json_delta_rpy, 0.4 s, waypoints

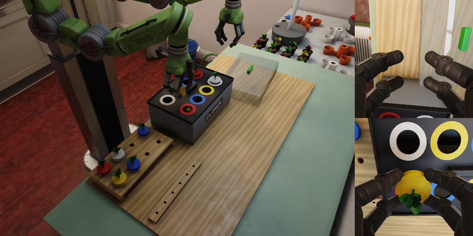R 509 -64 191, 0 -1 -100, 0 100 -1, 24, tips 19 -20 146, 18 20 146, -18 20 146, -18 -20 146. L 502 312 199, 0 0 -100, 100 8 0, 25, tips 19 20 146, 18 -20 146, -18 -21 146, -18 21 146. Base. Camera 934 -642 774, -43 56 -71, 82 58 -3

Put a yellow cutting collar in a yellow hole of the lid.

{"right": {"position": {"x": 33.3, "y": 93.6, "z": -3.9}, "rotation": {"roll": 0.5, "pitch": -0.3, "yaw": -0.5}, "grip": 0.07, "thumb": {"thumb_x": -0.2, "thumb_y": 7.2, "thumb_z": -2.4}, "index": {"index_x": 0.0, "index_y": -11.4, "index_z": -3.6}, "middle": {"middle_x": 0.0, "middle_y": -11.0, "middle_z": -3.4}, "ring": {"ring_x": 0.0, "ring_y": 12.0, "ring_z": -3.7}}, "left": {"position": {"x": -0.2, "y": 0.2, "z": -0.3}, "rotation": {"roll": -0.1, "pitch": 0.0, "yaw": -0.3}, "thumb": {"thumb_x": 0.0, "thumb_y": 0.1, "thumb_z": 0.0}, "index": {"index_x": 0.0, "index_y": -0.1, "index_z": 0.0}, "middle": {"middle_x": 0.0, "middle_y": -0.1, "middle_z": -0.1}, "ring": {"ring_x": 0.0, "ring_y": 0.2, "ring_z": 0.0}}, "base": {"forward": 0.2, "left": -0.4, "turn_left": 0.0}}
